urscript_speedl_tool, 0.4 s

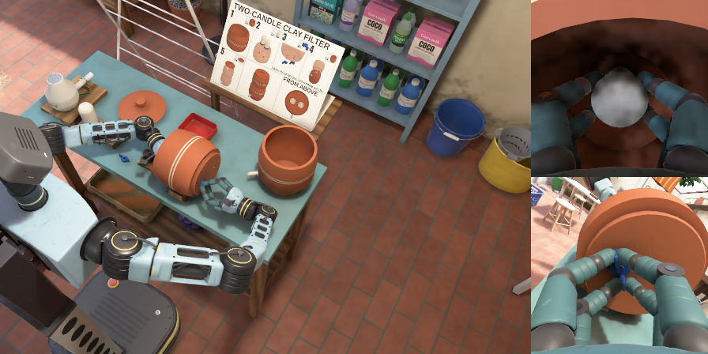R -119 1264 756, -86 0 52, 42 -57 70, 0, tips 19 -10 130, 19 4 130, -19 12 130, -19 -3 129. L -201 1264 808, 66 4 -75, 7 99 12, 33, tips 19 25 130, 19 -24 130, -19 -24 130, -19 25 130. Base. Camera 2194, 5 85 53, 100 -6 0

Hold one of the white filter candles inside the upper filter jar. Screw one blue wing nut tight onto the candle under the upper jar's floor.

speedl(in_tool([0.000, 0.000, 0.000, 0.00, 0.00, 0.00]), a=5) # right
rq_move(250) # right
set_thumb([-0.001, -0.077, 0.043]) # right
set_index([0.000, 0.103, 0.083]) # right
set_middle([0.000, 0.111, 0.079]) # right
set_ring([0.000, -0.096, 0.078]) # right
speedl(in_tool([0.001, 0.002, 0.000, 0.00, 0.00, 0.00]), a=5) # left
rq_move(171) # left
set_thumb([0.002, 0.063, 0.019]) # left
set_index([-0.008, -0.098, 0.045]) # left
set_middle([-0.008, -0.098, 0.045]) # left
set_ring([-0.008, 0.102, 0.050]) # left
set_base([0.000, 0.000, 0.000])
